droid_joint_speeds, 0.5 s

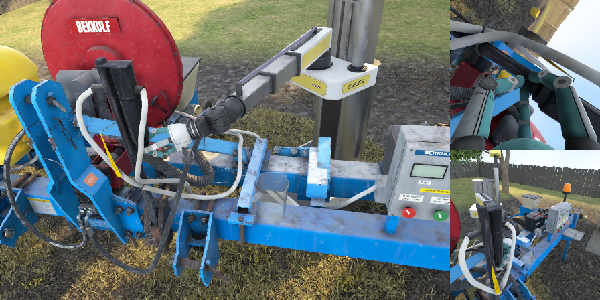R joints -24 180 180 -70 -47 76, 1002 240 319, 90 -35 -26, 24 -10 97, 15, tips 0 -10 142, 16 7 145, -18 9 146. Torso joints 572. Camera 1194 1147 925, -38 -72 -58, -85 52 -9

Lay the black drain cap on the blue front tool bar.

[-0.10, 0.077, 0.077, -0.12, -0.79, 0.26, 1.00, 0.000, 0.000, 0.000, 0.000, 0.000, 0.000, 0.000, 0.000, 0.000, 0.000]
